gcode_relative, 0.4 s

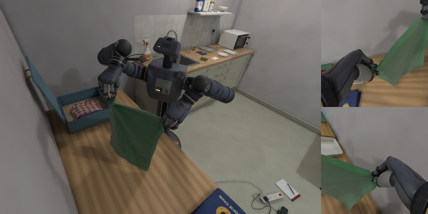R 641 -103 1299, 21 0 -98, 98 -4 21, 0, tips 14 44 124, 21 49 125, 3 54 127, -13 47 122, -27 49 110. L 640 135 1232, -2 -34 -94, -95 30 -8, 0, tips 16 -41 124, 22 -52 126, 3 -46 125, -13 -47 122, -28 -49 109. Base. Camera 1109 212 1690, -77 -17 -62, -28 96 9

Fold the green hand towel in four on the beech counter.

T1 G91 G1 X10.0 Y-10.1 Z-3.2 A1.0 B-0.2 C-3.2 S0.0
T2 G91 G1 X10.2 Y-4.2 Z32.7 A4.2 B-5.4 C1.4 S0.0
